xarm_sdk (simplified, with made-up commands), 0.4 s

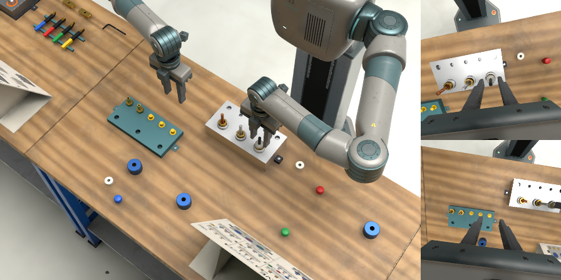R 524 -212 212, 0 0 -100, 0 100 0, 48. L 450 70 121, 0 0 -100, 3 100 0, 40. Base. Camera 1227 569 1701, -37 -34 -86, -62 78 -4
right.set_servo_cartesian([524.4, -211.9, 211.7, -179.9, -0.1, -180.0])
right.set_gripper_position(317)
left.set_servo_cartesian([450.4, 70.4, 121.1, 179.9, 0.0, 178.2])
left.set_gripper_position(266)
base.move(0.0, 0.0, 0.0)

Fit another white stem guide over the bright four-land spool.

right.set_servo_cartesian([552.0, -241.1, 211.4, -179.9, 0.0, -179.9])
left.set_servo_cartesian([417.1, 116.5, 146.0, 179.9, 0.1, 181.6])
left.set_gripper_position(306)
base.move(0.1, -0.1, 0.0)
